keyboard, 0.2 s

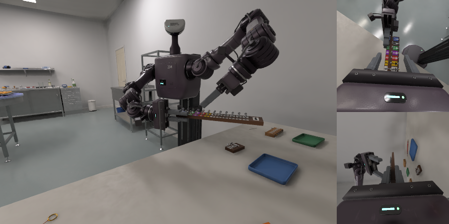R 57 143 539, 91 1 -41, 2 100 5, 12. L 132 88 531, -63 70 33, 42 -6 91, 64. Camera 295, 0 23 97, 100 2 0

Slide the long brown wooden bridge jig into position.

R> f1 i1 x12 L> s1
